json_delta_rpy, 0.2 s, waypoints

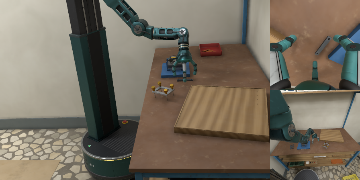R 557 120 50, 0 0 -100, -55 84 0, 117, tips 0 -66 152, 57 33 153, -58 34 152. Base. Camera 1497 -1322 774, -62 66 -42, 76 65 -10

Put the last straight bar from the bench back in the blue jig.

{"arm": {"position": {"x": 0.5, "y": 2.2, "z": -12.6}, "grip": 0.80, "thumb": {"thumb_x": 0.0, "thumb_y": -0.2, "thumb_z": 0.0}, "index": {"index_x": 0.4, "index_y": 0.0, "index_z": 0.0}, "middle": {"middle_x": -0.6, "middle_y": -0.3, "middle_z": -0.5}}}
